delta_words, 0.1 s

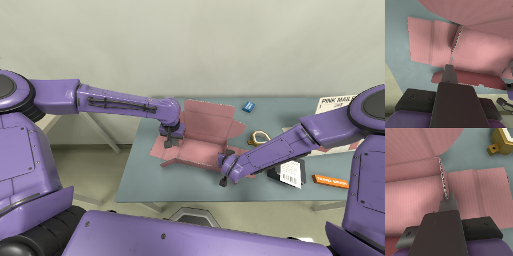R 166 594 286, 11 79 60, 98 0 -18, 2. L -79 508 315, 1 100 2, 98 -1 -21, 0. Base. Camera 615, 0 79 62, 100 0 0

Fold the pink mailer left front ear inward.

R right 1 down 6 tipnear 1 close 2 L left 42 up 1 near 40 tipnear 10 tipleft 2 open 1
